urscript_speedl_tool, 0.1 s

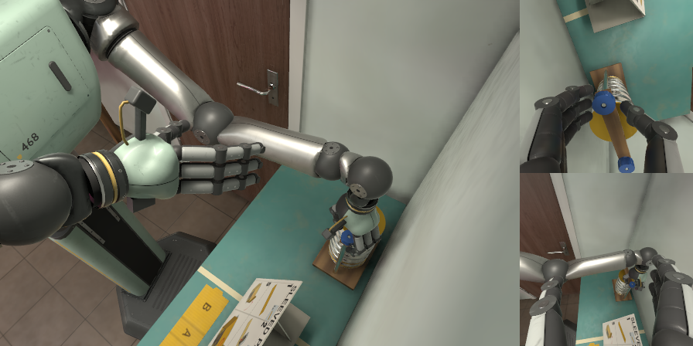R -89 341 297, 62 45 65, 76 -12 -64, 126, tips 0 -75 145, 23 74 147, 0 74 147, -23 74 147. L 166 706 317, 0 100 -1, -55 1 83, 41, tips 0 30 145, 23 -27 146, 0 -29 146, -23 -27 146. Base. Camera 988, -5 81 58, 100 6 0

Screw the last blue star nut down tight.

speedl(in_tool([0.000, 0.000, 0.000, 0.00, 0.00, 0.00]), a=5) # right
rq_move(0) # right
set_thumb([0.000, 0.000, 0.000]) # right
set_index([0.000, 0.000, 0.000]) # right
set_middle([0.000, 0.000, 0.000]) # right
set_ring([0.000, 0.000, 0.000]) # right
speedl(in_tool([0.000, 0.000, 0.000, 0.07, 0.01, -2.29]), a=5) # left
rq_move(175) # left
set_thumb([0.000, 0.000, 0.000]) # left
set_index([0.000, 0.000, 0.000]) # left
set_middle([0.000, 0.000, 0.000]) # left
set_ring([0.000, 0.000, 0.000]) # left
set_base([0.000, 0.000, 0.00])
